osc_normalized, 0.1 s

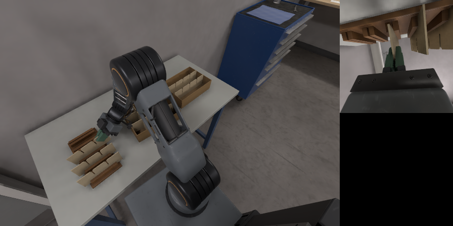R 451 171 87, -8 79 -61, -100 -10 0, 2. Base. Camera 0 122 698, 49 -36 -79, -59 -81 0

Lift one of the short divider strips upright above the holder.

[0.000, -0.003, 0.079, -0.148, -0.013, 0.006, 0.99, 0.000, 0.000, 0.000]
